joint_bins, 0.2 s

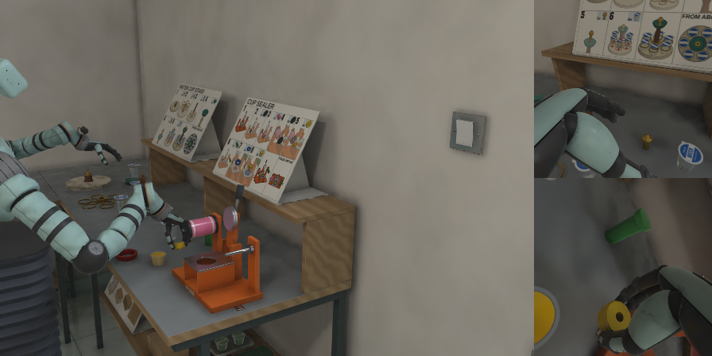R joints 36 39 -24 107 53 -102 53, 544 -239 72, 4 -26 -97, 98 22 -2, 31, tips 13 16 104, 18 60 105, 3 59 105. L joints 26 71 -7 136 66 -88 137, 490 264 252, 46 -54 -70, -77 -64 0, 76, tips 13 5 104, 18 -83 106, 3 -84 105. Torso joints 228. Base. Camera -50 -1712 731, 51 82 -27, 85 -53 0

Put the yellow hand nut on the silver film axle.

129 134 120 137 128 121 114 49 128 128 128 128 128 128 128 128 128 128 128 128 128 128 128 128 242 128 128 128 128 128 128 128 128 128 128 128 128 128
